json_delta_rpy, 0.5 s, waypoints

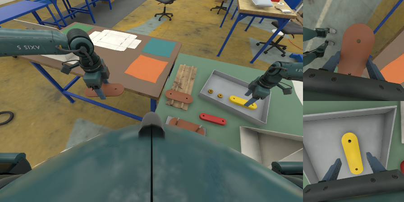R 484 -543 892, -1 0 -100, -89 46 1, 72. L 433 208 1033, 0 0 -100, 100 4 0, 71. Base. Head 0 55. Camera 101 0 1420, 57 0 -82, 0 -100 0

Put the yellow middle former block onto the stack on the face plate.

{"right": {"position": {"x": 2.0, "y": 4.0, "z": -34.0}, "rotation": {"roll": 0.0, "pitch": -0.1, "yaw": 0.0}}, "left": {"position": {"x": 0.7, "y": -1.0, "z": -0.7}, "grip": 0.56}, "head": {"pan": 0.0, "tilt": -1.0}}
